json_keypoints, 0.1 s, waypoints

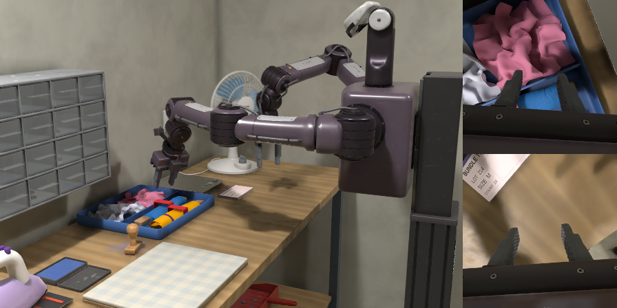R 427 -185 947, 0 0 -100, -67 -74 0, 57. L 710 23 903, 40 -20 -90, -49 -87 -3, 46. Base. Camera -156 1450 1405, 39 -89 -24, -92 -40 -1
{"right": {"points": [427.4, -184.6, 1067.0, 452.7, -156.1, 947.0, 401.6, -213.1, 947.1]}, "left": {"points": [662.7, 47.0, 1010.1, 694.0, -5.3, 901.7, 726.4, 51.8, 903.3]}, "base": [0.0, 0.0, 0.000]}

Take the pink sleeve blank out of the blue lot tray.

{"right": {"points": [427.4, -185.2, 1066.4, 452.8, -156.1, 946.5, 401.4, -212.9, 946.3]}, "left": {"points": [668.0, 36.2, 1014.0, 712.5, -6.5, 906.0, 727.9, 57.3, 907.0]}, "base": [0.6, -0.1, 0.000]}
